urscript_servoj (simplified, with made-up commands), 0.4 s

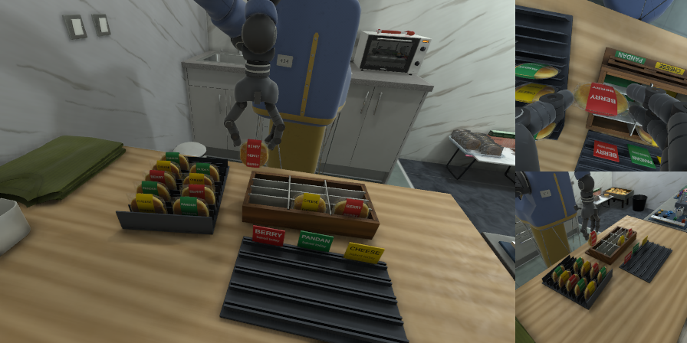R joints 127 22 -116 125 -62 22 78, 588 -26 188, -1 0 -100, -37 93 0, 70, tips 0 -48 177, 15 42 178, -15 49 178. Torso joints 603. Base. Camera 1167 160 503, -79 -23 -57, -31 95 5
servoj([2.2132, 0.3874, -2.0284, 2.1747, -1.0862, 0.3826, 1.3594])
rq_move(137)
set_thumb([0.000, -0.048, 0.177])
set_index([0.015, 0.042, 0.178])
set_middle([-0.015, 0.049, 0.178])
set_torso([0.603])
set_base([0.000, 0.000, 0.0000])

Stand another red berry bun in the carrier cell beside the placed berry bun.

servoj([2.1690, 0.1987, -1.9576, 2.0463, -1.0743, 0.4009, 1.4874])
rq_move(163)
set_thumb([0.000, -0.044, 0.176])
set_middle([-0.015, 0.042, 0.178])
set_base([0.000, 0.000, 0.0005])
